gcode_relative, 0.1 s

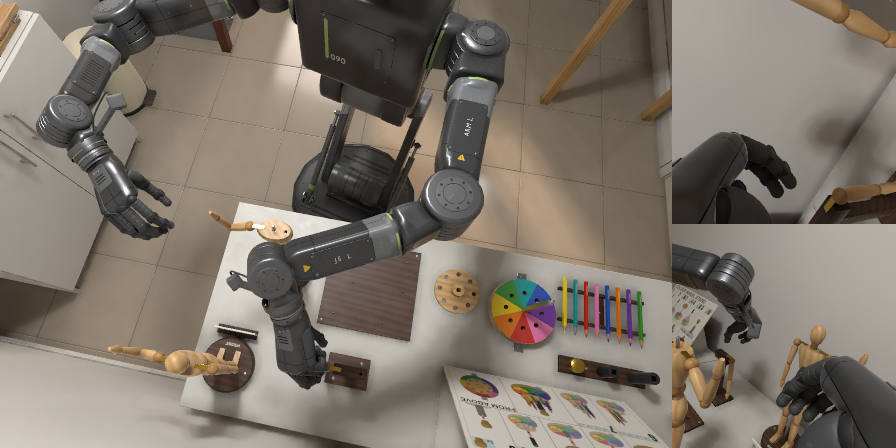R 535 -185 313, -6 57 -82, 68 62 38, 50, tips 15 14 125, 21 79 126, 4 80 125, -12 80 122, -27 82 109. L 641 187 246, -12 54 -83, -98 -22 0, 33, tips 15 -23 124, 24 -70 125, 7 -70 125, -10 -40 66, -22 -39 60. Base. Camera 645 222 1033, -30 -14 -94, -43 90 0

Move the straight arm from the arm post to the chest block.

T1 G91 G1 X0.0 Y0.0 Z0.0 A0.0 B0.0 C0.0 S50.1
T2 G91 G1 X2.3 Y3.1 Z-15.1 A-0.3 B0.0 C1.6 S33.1
